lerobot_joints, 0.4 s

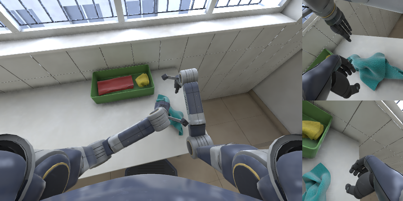R joints -3 25 -6 92 -7 -84 16, 546 -163 914, -6 0 -100, 99 -14 -6, 31, tips 15 24 124, 21 70 126, 4 70 125, -12 70 122, -27 73 109. L joints -2 17 -61 104 -15 -85 48, 377 -75 895, 5 -1 -100, -97 25 -5, 31, tips 15 -24 124, 21 -70 125, 4 -70 125, -12 -71 122, -28 -73 109. Torso joints 638. Base. Head 0 58. Camera 102 -1 1485, 53 0 -85, 0 -100 0
{"right_j1.pos": -2.8, "right_j2.pos": 24.7, "right_j3.pos": -6.2, "right_j4.pos": 91.8, "right_j5.pos": -7.2, "right_j6.pos": -84.4, "right_j7.pos": 15.9, "right_grip.pos": 33, "right_thumb_x.pos": 14.6, "right_thumb_y.pos": 23.5, "right_thumb_z.pos": 124.0, "right_index_x.pos": 21.1, "right_index_y.pos": 69.7, "right_index_z.pos": 125.5, "right_middle_x.pos": 4.0, "right_middle_y.pos": 70.2, "right_middle_z.pos": 125.5, "right_ring_x.pos": -12.5, "right_ring_y.pos": 70.1, "right_ring_z.pos": 122.0, "right_little_x.pos": -27.3, "right_little_y.pos": 72.6, "right_little_z.pos": 108.9, "left_j1.pos": -1.7, "left_j2.pos": 17.2, "left_j3.pos": -60.9, "left_j4.pos": 103.6, "left_j5.pos": -14.7, "left_j6.pos": -85.2, "left_j7.pos": 48.1, "left_grip.pos": 33, "left_thumb_x.pos": 15.2, "left_thumb_y.pos": -23.6, "left_thumb_z.pos": 123.9, "left_index_x.pos": 21.1, "left_index_y.pos": -69.8, "left_index_z.pos": 125.0, "left_middle_x.pos": 4.1, "left_middle_y.pos": -70.3, "left_middle_z.pos": 125.0, "left_ring_x.pos": -12.3, "left_ring_y.pos": -70.6, "left_ring_z.pos": 121.8, "left_little_x.pos": -28.0, "left_little_y.pos": -73.0, "left_little_z.pos": 109.4, "t1.pos": 638.4, "forward.pos": 0.0, "left.pos": 0.0, "turn_left.pos": 0.0, "pan.pos": 0.0, "tilt.pos": 57.9}

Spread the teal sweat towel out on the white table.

{"right_j1.pos": -11.0, "right_j2.pos": 28.3, "right_j3.pos": -8.9, "right_j4.pos": 79.1, "right_j5.pos": -11.3, "right_j6.pos": -79.5, "right_j7.pos": 29.2, "right_grip.pos": 33, "right_thumb_x.pos": 14.7, "right_thumb_y.pos": 23.2, "right_thumb_z.pos": 124.0, "right_index_x.pos": 21.1, "right_index_y.pos": 70.2, "right_index_z.pos": 124.8, "right_middle_x.pos": 4.0, "right_middle_y.pos": 70.4, "right_middle_z.pos": 124.8, "right_ring_x.pos": -12.5, "right_ring_y.pos": 70.1, "right_ring_z.pos": 122.0, "right_little_x.pos": -27.2, "right_little_y.pos": 72.9, "right_little_z.pos": 108.9, "left_j1.pos": -6.4, "left_j2.pos": 18.7, "left_j3.pos": -60.0, "left_j4.pos": 95.9, "left_j5.pos": -15.4, "left_j6.pos": -83.1, "left_j7.pos": 55.4, "left_grip.pos": 33, "left_thumb_x.pos": 15.4, "left_thumb_y.pos": -23.5, "left_thumb_z.pos": 124.0, "left_index_x.pos": 21.1, "left_index_y.pos": -69.9, "left_index_z.pos": 125.0, "left_middle_x.pos": 3.4, "left_middle_y.pos": -70.3, "left_middle_z.pos": 125.5, "left_ring_x.pos": -12.4, "left_ring_y.pos": -70.9, "left_ring_z.pos": 121.8, "left_little_x.pos": -27.9, "left_little_y.pos": -73.6, "left_little_z.pos": 109.4, "t1.pos": 638.4, "forward.pos": 0.0, "left.pos": -0.1, "turn_left.pos": 0.0, "pan.pos": 0.0, "tilt.pos": 57.9}
